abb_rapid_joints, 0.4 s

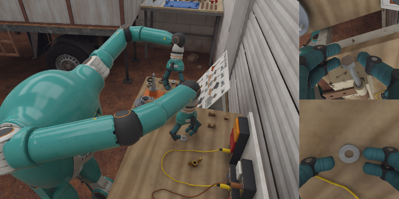R joints 127 6 -88 54 109 -82 21, 466 189 17, 0 1 -100, 61 79 1, 36, tips 0 -27 130, 12 26 130, -12 26 131. L joints -38 94 62 107 -61 87 -1, 337 449 61, 4 -34 -94, 97 -20 12, 23, tips 0 20 145, 12 -20 146, -12 -20 146. Torso joints 429. Base. Camera 562 -453 692, -29 74 -61, 93 37 0
T_ROB_R: MoveAbsJ [126.6,5.6,-88.1,54.3,109.5,-82.4,20.9], vmax, fine, tool0;
T_ROB_R: g_MoveTo 35.8;
T_ROB_R: Set_thumb [0.0,-27.3,129.7];
T_ROB_R: Set_index [11.5,25.5,130.3];
T_ROB_R: Set_middle [-11.5,25.7,130.6];
T_ROB_L: MoveAbsJ [-37.5,93.5,62.2,106.9,-61.0,86.6,-0.6], vmax, fine, tool0;
T_ROB_L: g_MoveTo 23.5;
T_ROB_L: Set_thumb [0.0,20.5,144.9];
T_ROB_L: Set_index [11.5,-20.0,146.3];
T_ROB_L: Set_middle [-11.5,-20.2,146.4];
Set_torso [428.5];
Set_base [0.0,0.0,0.0];

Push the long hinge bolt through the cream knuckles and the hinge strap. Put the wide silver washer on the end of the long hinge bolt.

T_ROB_R: MoveAbsJ [125.0,5.3,-88.6,55.1,108.2,-80.9,21.5], vmax, fine, tool0;
T_ROB_R: g_MoveTo 36.0;
T_ROB_R: Set_thumb [0.0,-27.1,129.5];
T_ROB_R: Set_index [11.5,25.8,130.4];
T_ROB_R: Set_middle [-11.5,26.0,130.7];
T_ROB_L: g_MoveTo 12.1;
T_ROB_L: Set_thumb [0.0,14.5,144.1];
T_ROB_L: Set_index [11.5,-13.2,145.5];
T_ROB_L: Set_middle [-11.5,-13.0,145.7];
